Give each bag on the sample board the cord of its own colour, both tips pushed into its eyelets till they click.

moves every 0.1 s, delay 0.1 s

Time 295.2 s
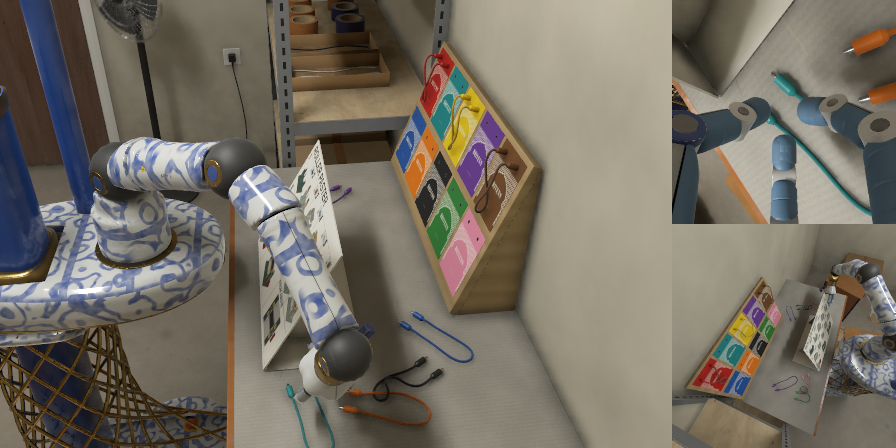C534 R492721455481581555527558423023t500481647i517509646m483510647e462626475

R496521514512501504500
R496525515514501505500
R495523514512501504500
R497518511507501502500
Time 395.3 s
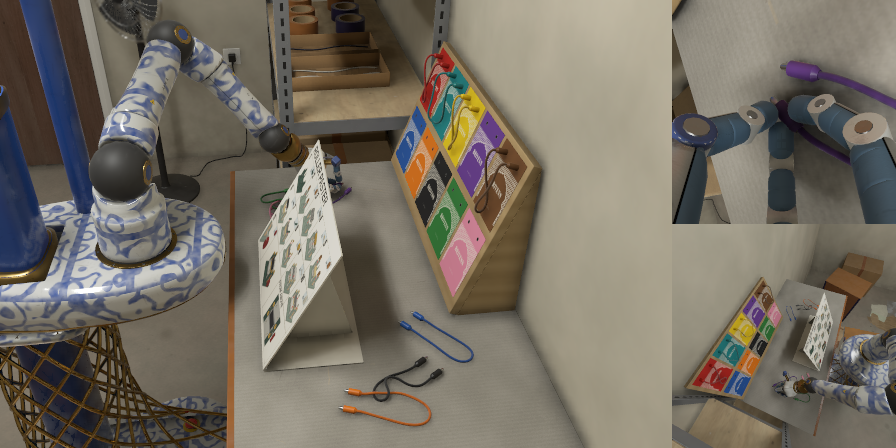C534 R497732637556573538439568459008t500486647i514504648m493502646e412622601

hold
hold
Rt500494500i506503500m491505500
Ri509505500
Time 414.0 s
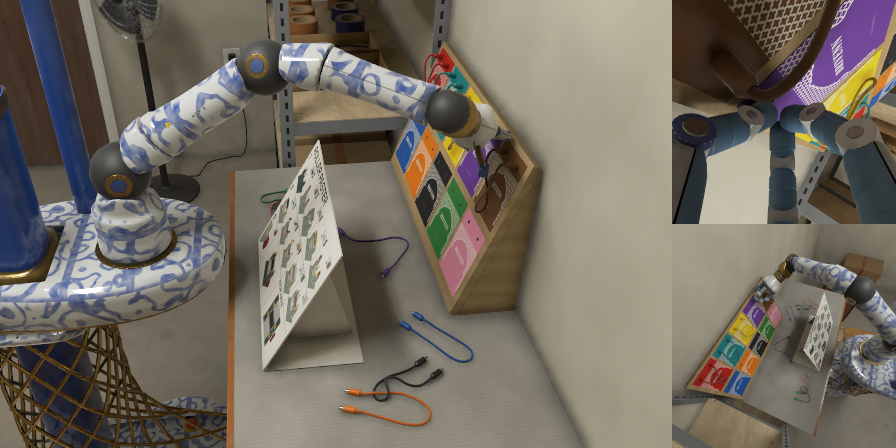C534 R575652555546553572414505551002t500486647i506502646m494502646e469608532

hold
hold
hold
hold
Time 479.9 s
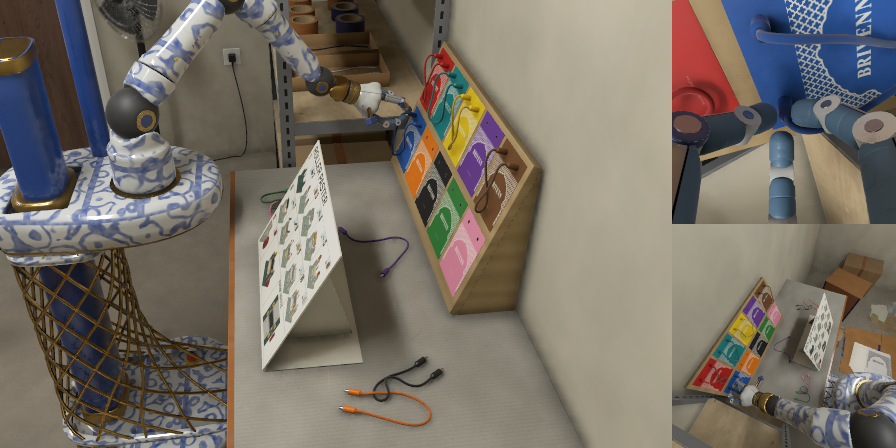C534 R543692664588543520455560566014t500486644i514507646m486506645e438605633

R487491495519509518500t500497502i502502501m498503501
R491493496522512522500t500497502
R492493497522513523500t500498501
R493493497520514523500t500498500i500501500
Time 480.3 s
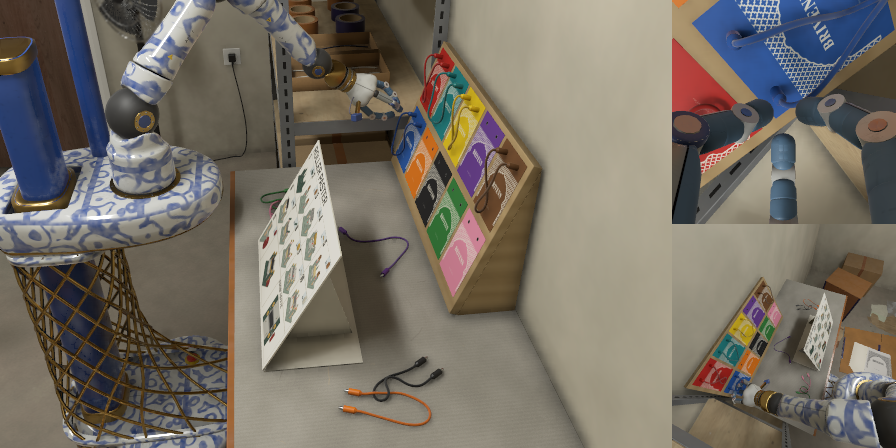C534 R537688662577560522455526585020t500483646i516509646m484509646e434596625

R493494497519516523500i500501500
R493494498517517522500t500499500
R493493498516517522500
R494494498512515519500
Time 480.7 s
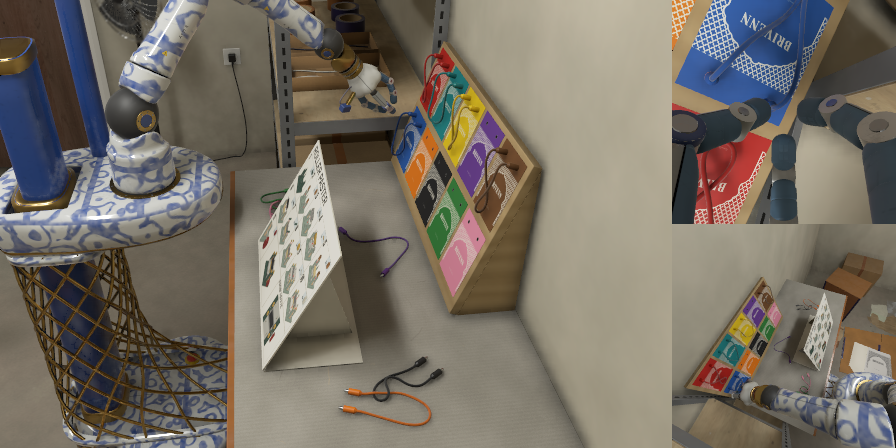C534 R533686661559577525476488596022t500481646i516509647m484509646e431594625

R496497498508512514500
R498498499504507507500
hold
hold
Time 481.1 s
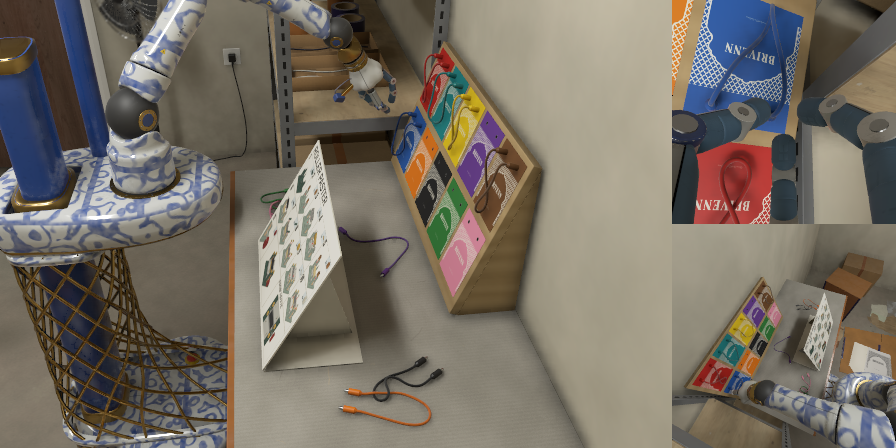C534 R531685660549584525493475597022t500481646i516510647m484509646e430595629

hold
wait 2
R500500500 B500497500
B500492500
B501486500
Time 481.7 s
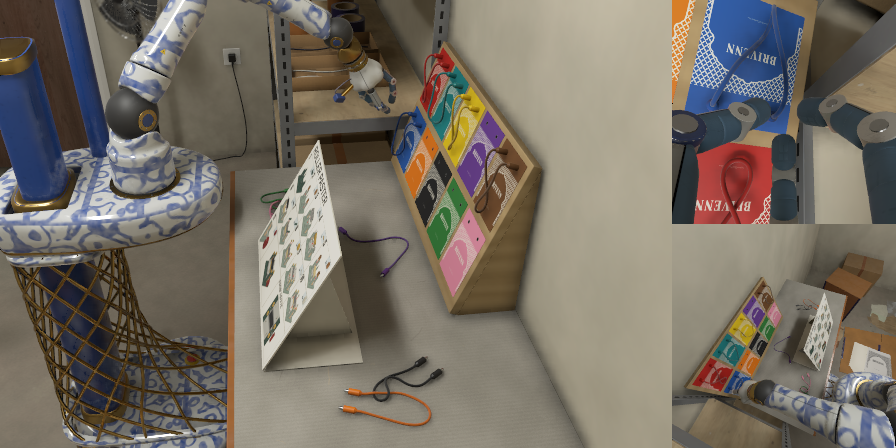C534 R531685660549584525493475597022t500481646i516510647m484509646e430595628

B501481500
B501475500
B501470500
B501465500
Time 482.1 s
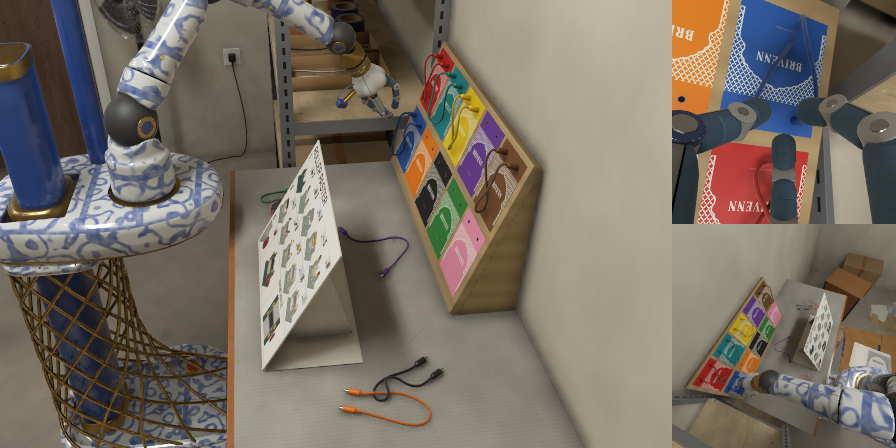C534 R533685650549584525493475597022t500481646i516510647m484509646e431595620

B501460500
B501455501
B502451501
B502447500
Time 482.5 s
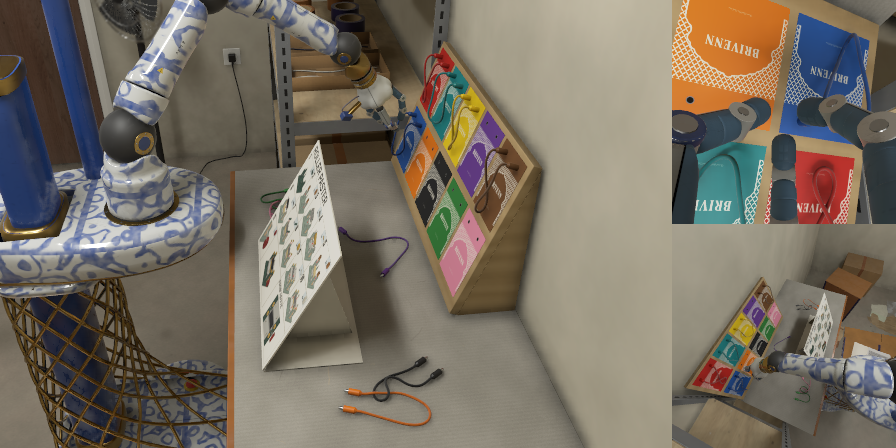C534 R535685632549584525493475597022t500481646i516510647m484509646e434595603

B502444500
B502442500
B502439500
B502437500
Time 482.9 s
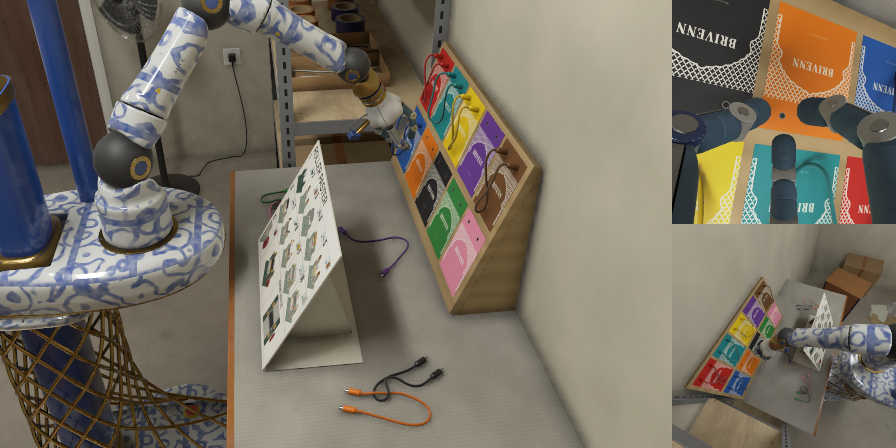C534 R540685607549584525493475597022t500481646i516510647m484509646e438595578

B502435500
B502434501
B502435501
B502435500
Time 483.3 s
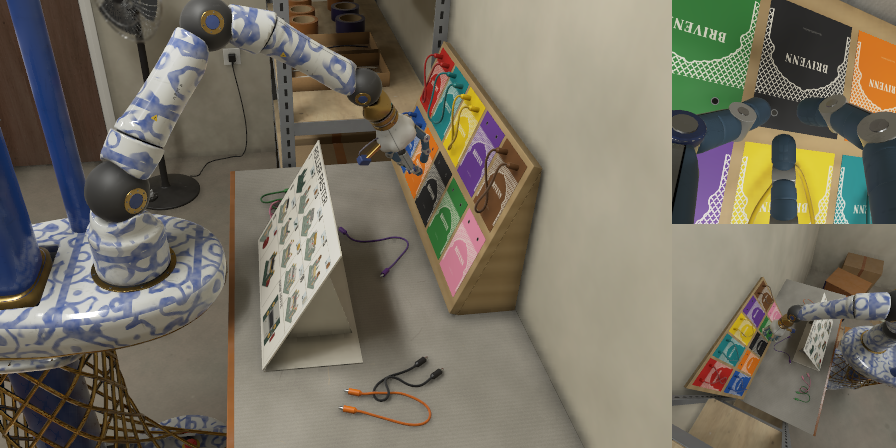C534 R544685578549584525493475597022t500481646i516510647m484509646e443595550

R497500500500500500500 B504432504
R472484495 B506432507
B502437501
B500442499
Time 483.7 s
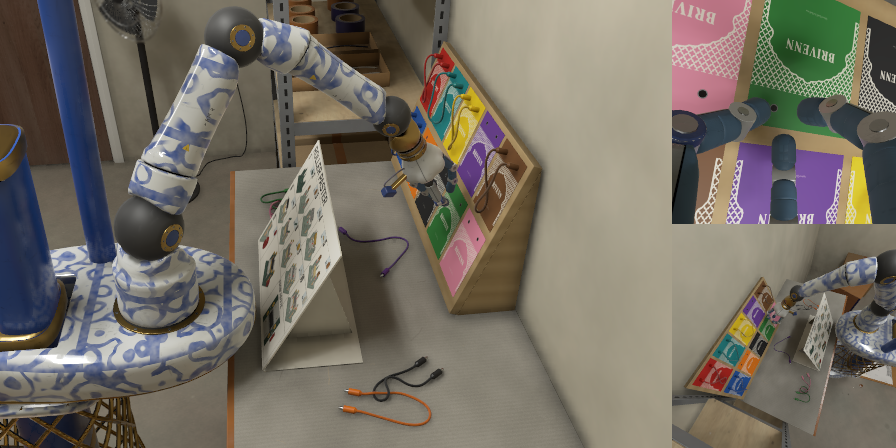C534 R553684551549583527491474596022t500481646i516510647m484509646e440588517

B500446496
R505515496 B502448497
R492501496 B502450499
B501454500
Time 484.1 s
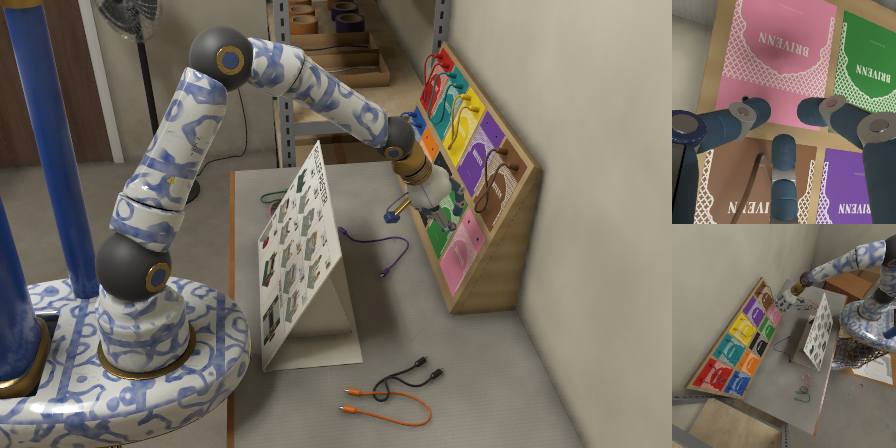C534 R554684525549583526492474596022t500481646i516510647m484509646e444588492

R498503498 B501458500
B501462500
R494501497499501500500 B501467500
R494502497 B501472500
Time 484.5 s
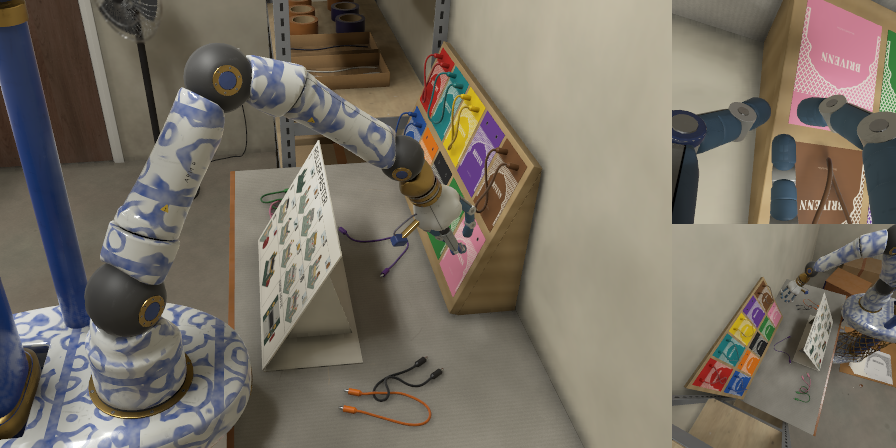C534 R556684507549583526492474596022t500481646i516510647m484509646e446588473

B501477500
R495502498 B500483500
B500489500
hold
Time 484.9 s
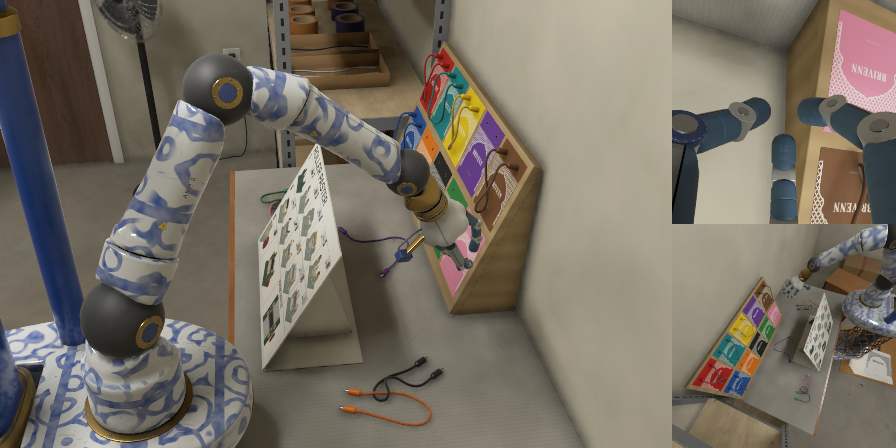C534 R557684498549584526492475596022t500481646i516510647m484509646e448588463

hold
hold
hold
hold
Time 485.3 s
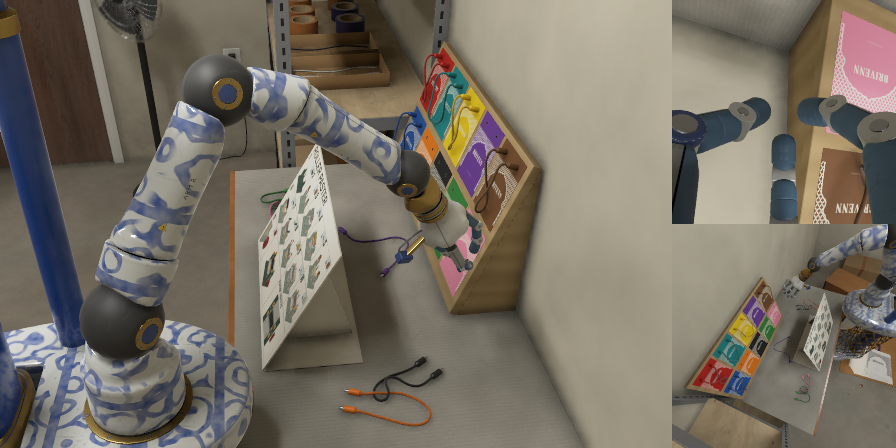C534 R558685498549584526492475596022t500481646i516510647m484509646e448588462

hold
hold
R495502497500501501500
R494508494501504504500
R491516489502509509500e540531512
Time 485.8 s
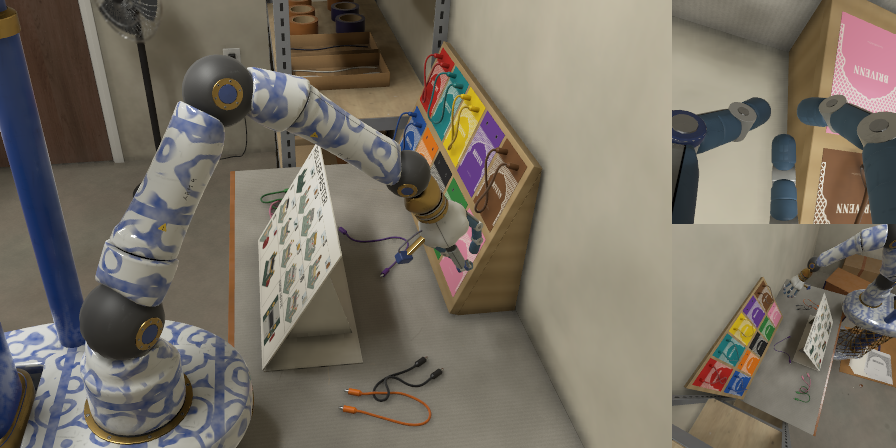C534 R557685497548584526493474596022t500481646i516510647m484509646e448588462

R487525483504514515500e545533509
R483533476505520520500e550536507
R477539470505525525500e553539504
R471543463503530529500e556542500
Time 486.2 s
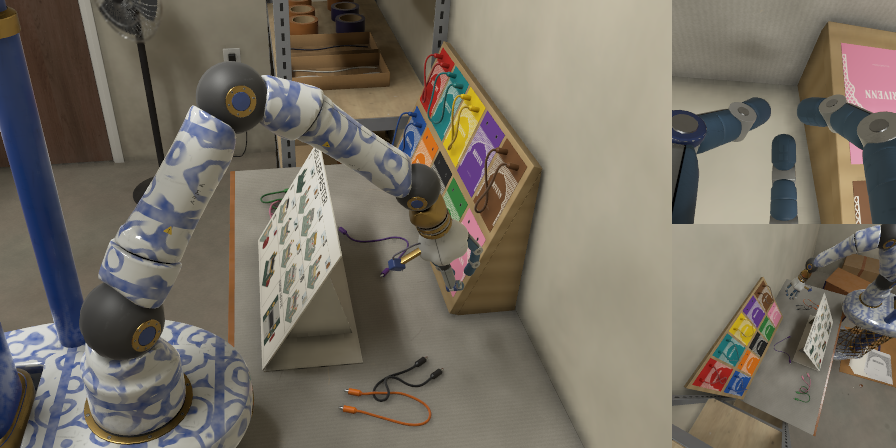C534 R554694492535591523518469593022t500481646i516510647m484509646e454591461

R465543458501535532500e558544496
R459542454499539535500e558546491
R453538452496541536500e558549487
R450533452492540536500e555550483
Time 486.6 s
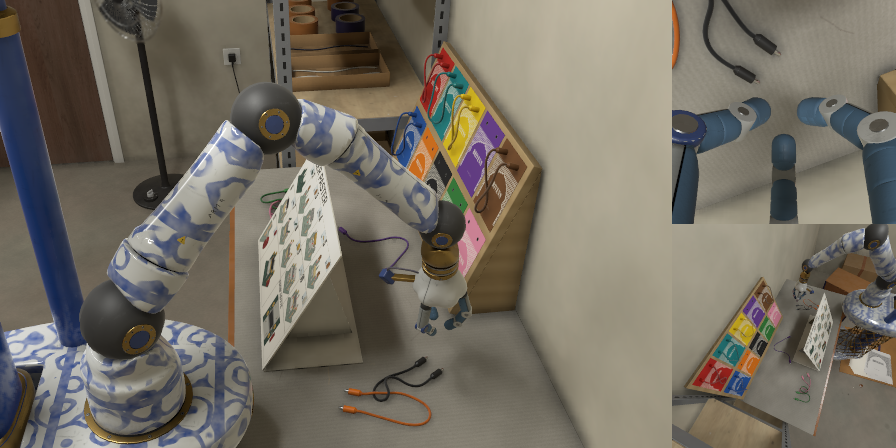C534 R543710476503598517571486569022t500481646i516510647m484509646e466596456

R449527454489539535500e552550481
R450521457487536533500e548550480
R452515461487531530500e544549480
R456511467487526526500e539547482
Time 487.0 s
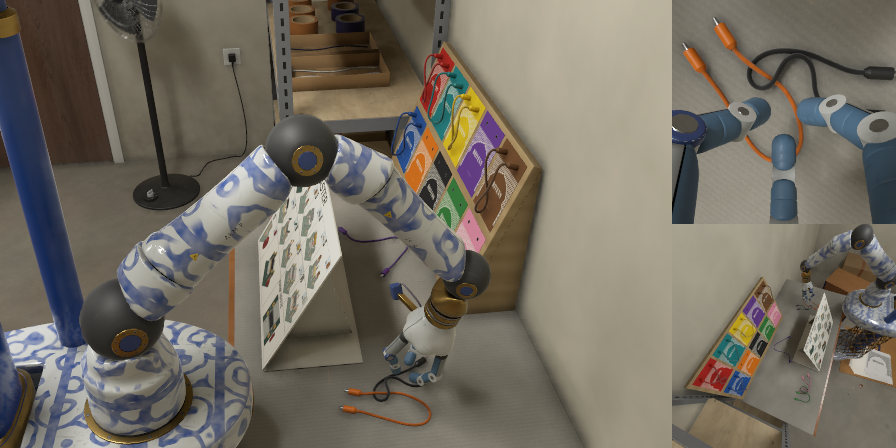C534 R529719459467593514594531517022t500481646i516510647m484509646e478603447

R461508475489520522500e534544485
R467506482492514517500e530542489
R473504488495508511500e526539495
Re522535499
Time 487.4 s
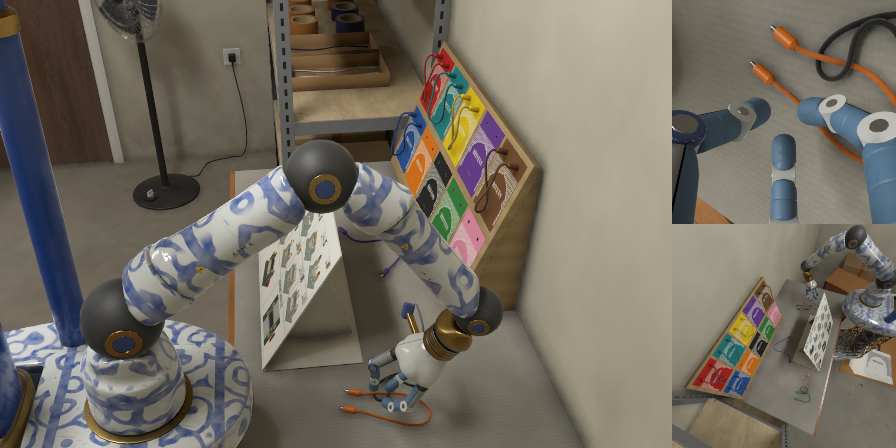C534 R520720449447584514582554483022t500481646i516510647m484509646e483608440

R481504497499501505500
hold
hold
hold
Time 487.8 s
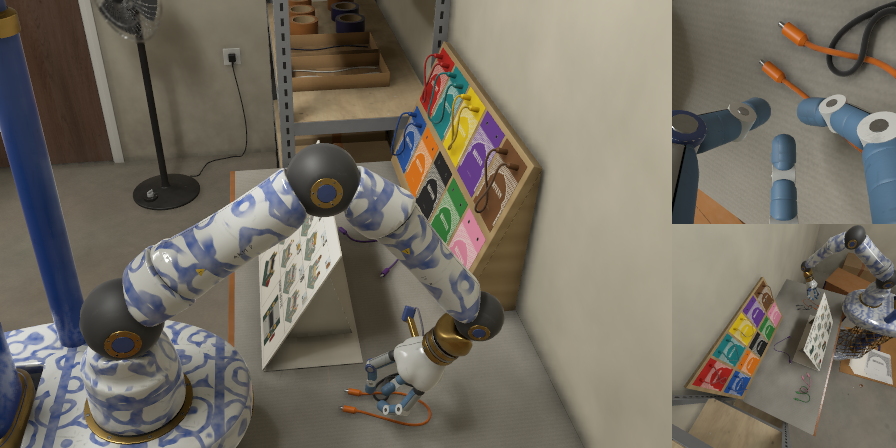C534 R518720448446583513580556480022t500481646i516510647m484509646e484608439

hold
R482504497
hold
R482504497
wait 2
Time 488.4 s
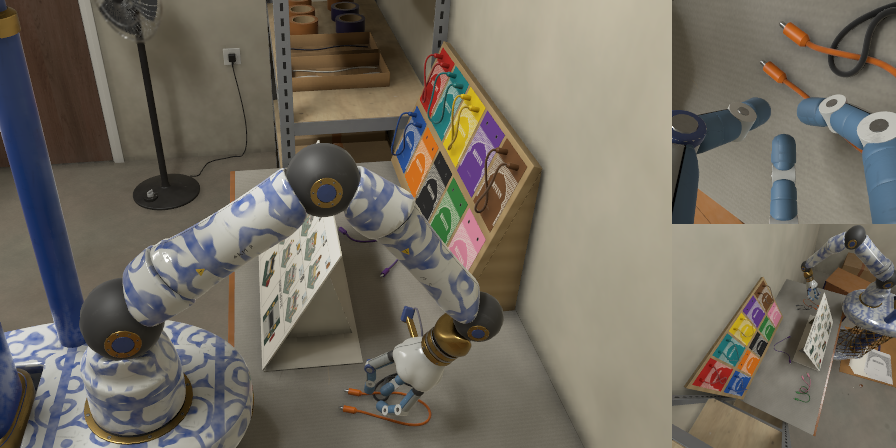C534 R518721448446583513580556480022t500481646i516510647m484509646e484608439

R482504497
R477509499500501507500
R472515502501500511500
R467521504502500514500
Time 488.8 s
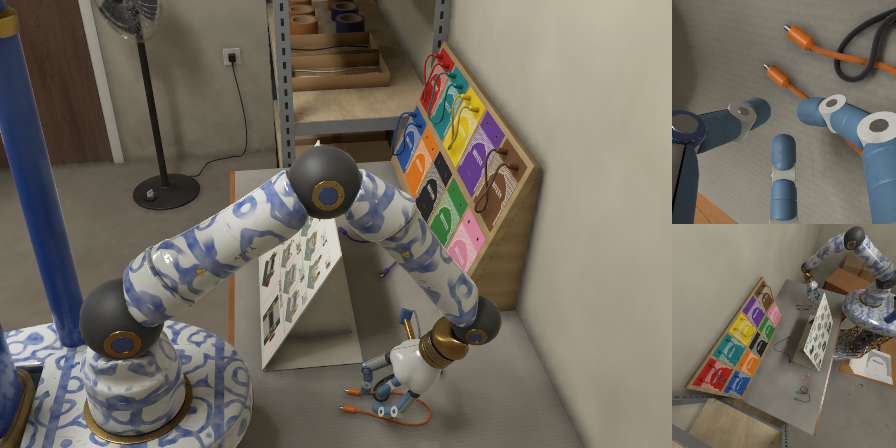C534 R516722448443581514578559480022t500481646i516510647m484509646e484609439

R464523504503500515500
R465522503502500513500
R469519502501501510500
R474513501501501507500
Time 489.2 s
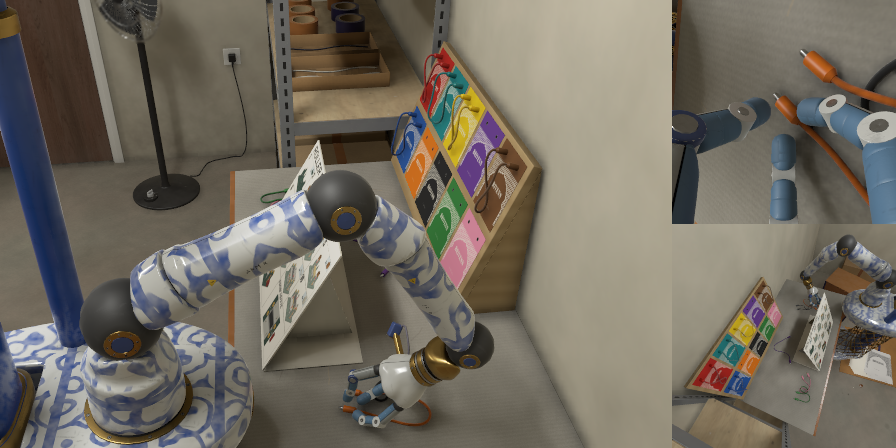C534 R508731451431571516569571484022t500481646i516510647m484509646e490618440

R479509499
Ri501502501
Rm498504502
Ri502506502m498505502
Ri502507503m498506503
Rt500506500i489497499m511497499
Ri486497497m514497497
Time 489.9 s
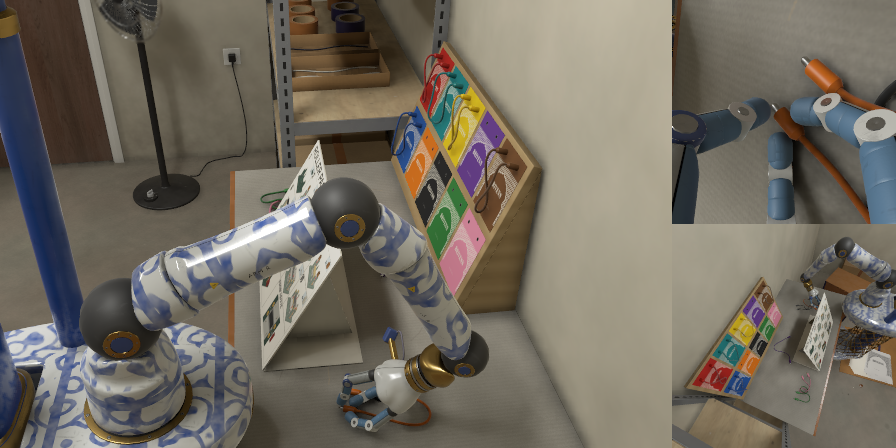C534 R506733451430569517567572485018t500481646i515505645m485505645e491621440

Ri488498497m512498497
Rt500501500i492502498m508502498
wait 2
Ri492503499m507503499
hold
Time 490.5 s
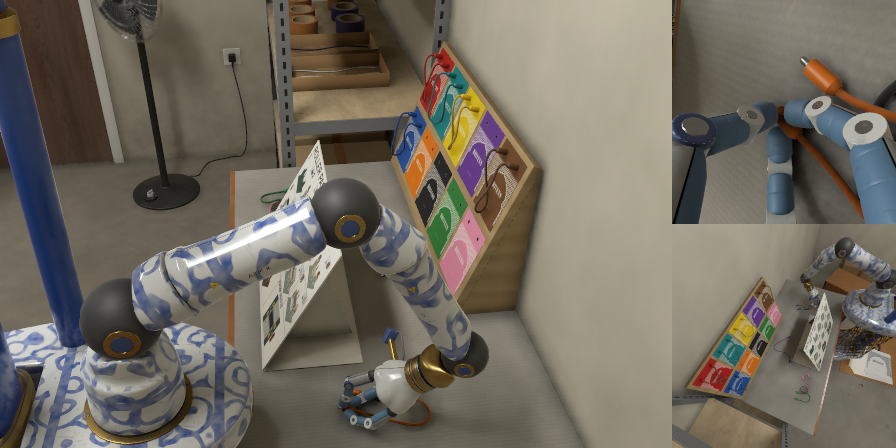C534 R506733452430569517567572485009t500486646i511503646m489503646e491621440

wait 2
R484499498
R484495498
R484491498
R484489498i492500497m509499497
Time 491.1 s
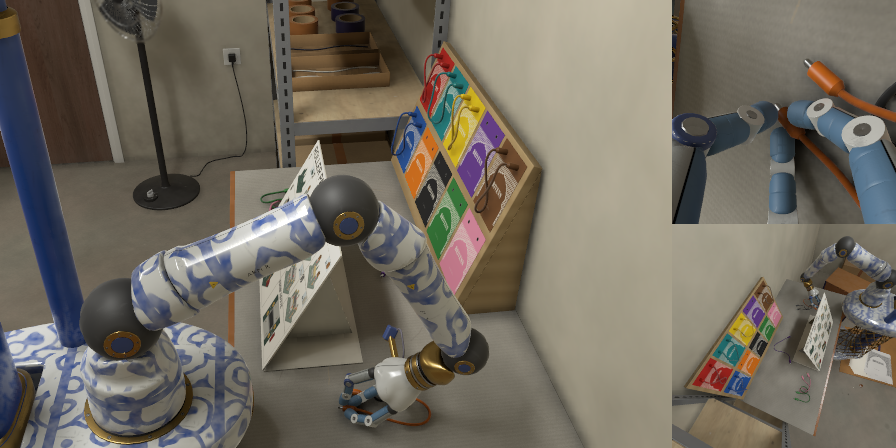C534 R506732452430569517568572485010t500486646i511506648m488506648e491620440

R484488498i492499497m511497497
R484488497m512497496
R483493497m512497496
Ri491499496
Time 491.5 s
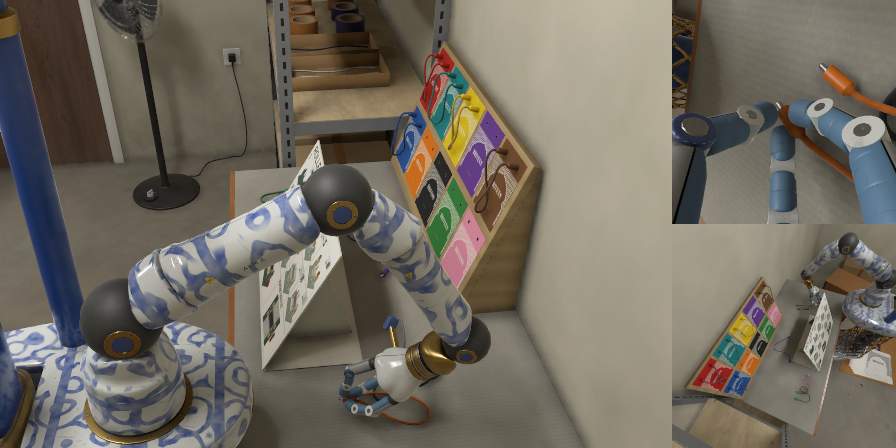C534 R506726452430570517568572485010t500486646i512506648m489505648e489616439

Rm510498496
hold
R485501498500499503500
R490495497503494499500
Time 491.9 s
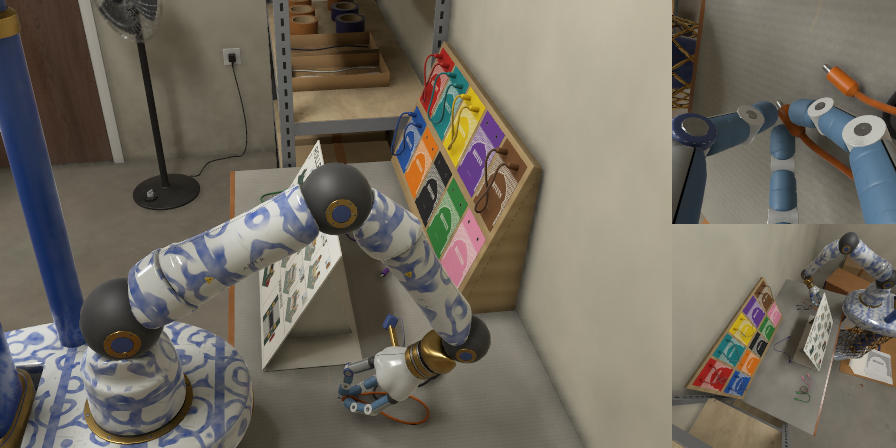C534 R506726452430569516568572485009t500486646i512506648m490505649e488615439

R495488496507488493500
R499483496511482489500
R502480496512478487500
R503480496511476486500
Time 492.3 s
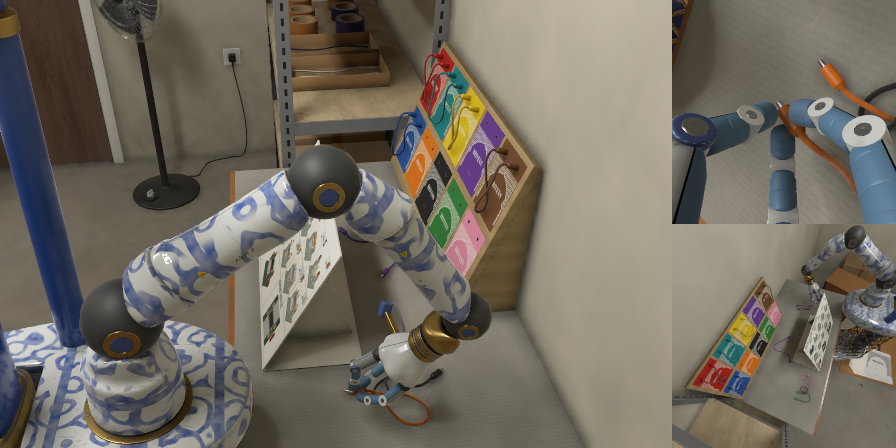C534 R511719451440579511580559511010t500486646i512506648m490505649e484608438

R504480496510474486500
R504480496509473487500
R505480496507472488500
R506480496505472488500
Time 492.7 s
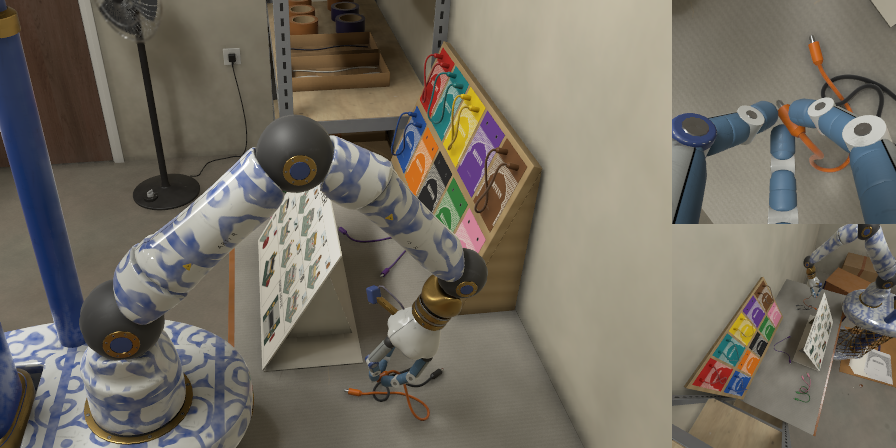C534 R520709450459591504579534552009t500486646i512506648m490505649e475597436

R506481497504471488500
R506481498502470488500
R508481498501470489500
R508480500499470490500
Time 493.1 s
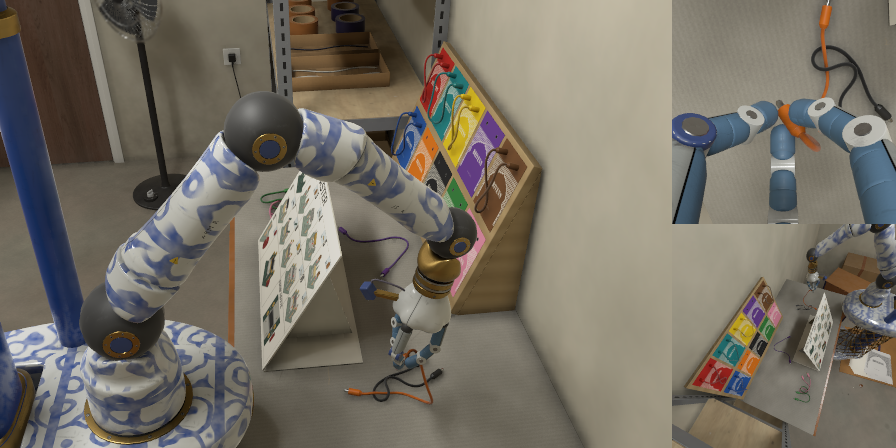C534 R528699449480598495552515584009t500486646i512506648m490505649e466589434

R509480501498470490500
R509480502496470490500
R510479502495470490500
R511478503493470490500
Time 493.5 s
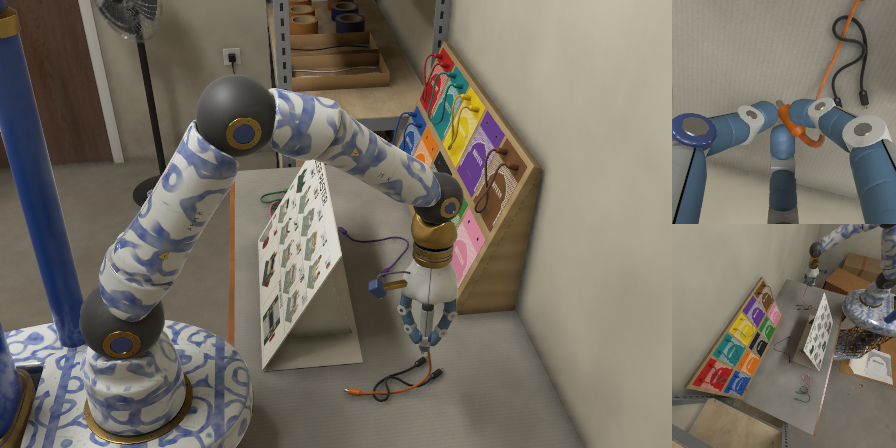C534 R536689450502599488511512599009t500486646i512506648m490505649e458583433

R511478502491470490500
R510477503490470490500
R507474505489471491500
R503472506487471491500
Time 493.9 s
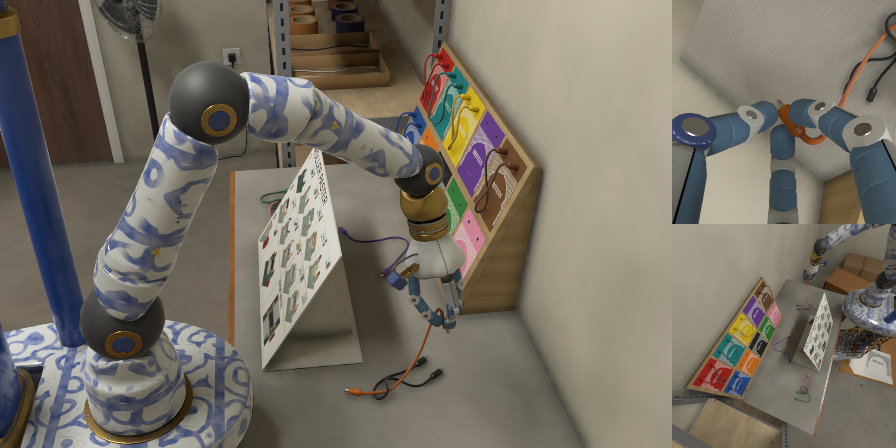C534 R543678452524595481468527591009t500486646i512506648m490505649e450580433

R498472506485472491500
R495471507483473492500
R492471507482474493500
R491472507481474493500
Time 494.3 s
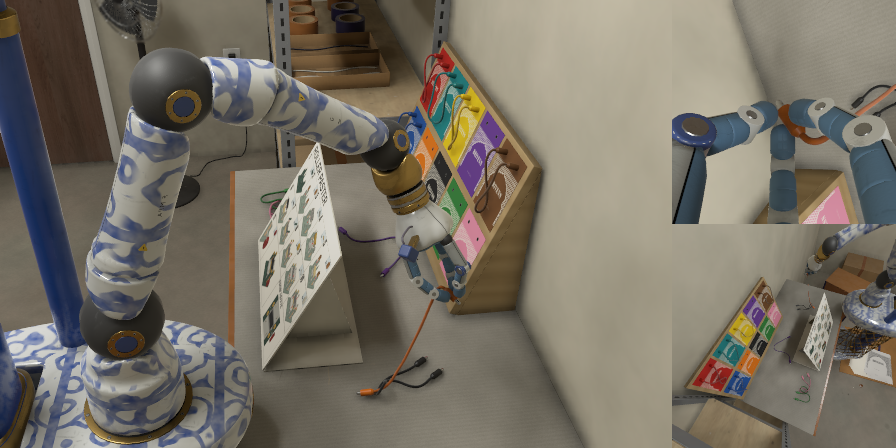C534 R544665454546585474439551561010t500486646i512506648m490505649e440576433

R490472507480475493500
R489474508478477494500
R488477509476478495500
R486482512476479495500
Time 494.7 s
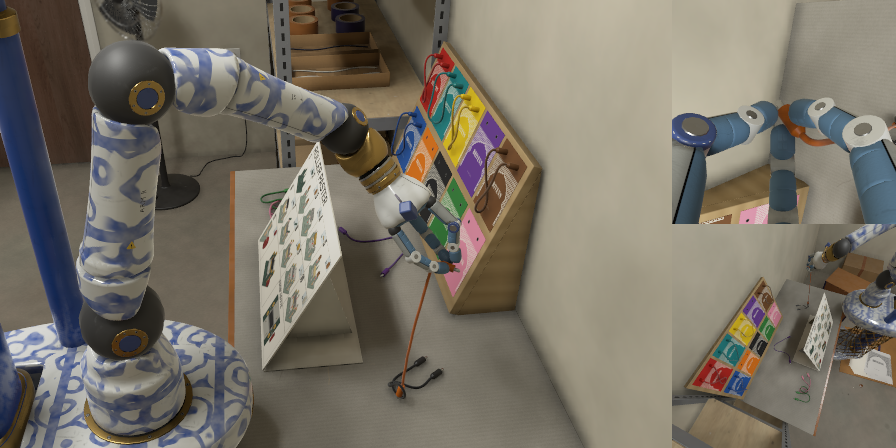C534 R541653457564571470430570515010t500486646i512506648m490505649e429573431

R483487515475480495500
R480494519473482495500
R479499522474484495500
R481501521478487496500
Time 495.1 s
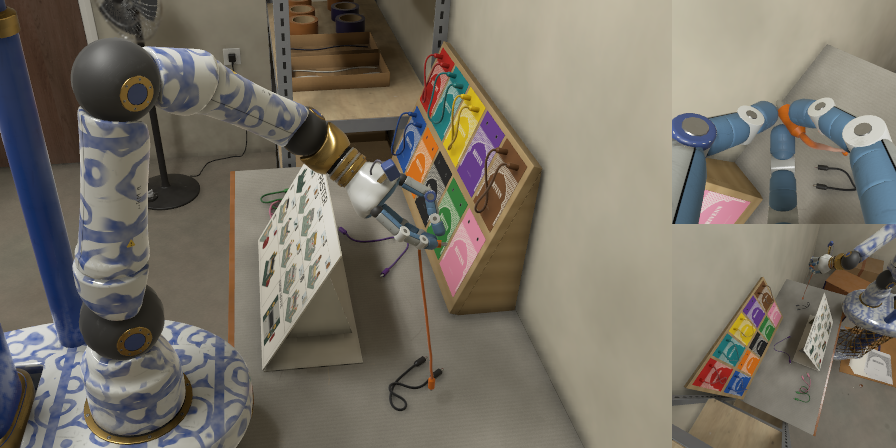C534 R534648463579552467439571466010t500486646i512506648m490505649e425572431

R485502515483491498500
R491502508491496499500
hold
R497500502500500500500
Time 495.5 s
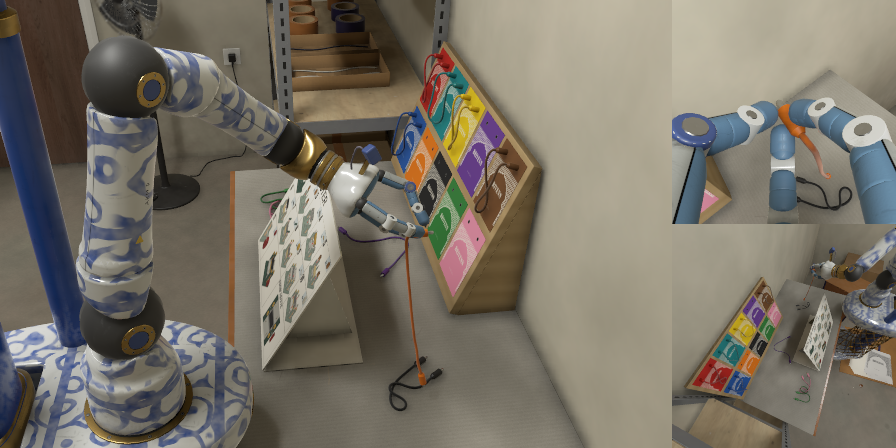C534 R530648468584542466446564445009t500486646i512506648m490505649e426573434

hold
hold
hold
R496500502
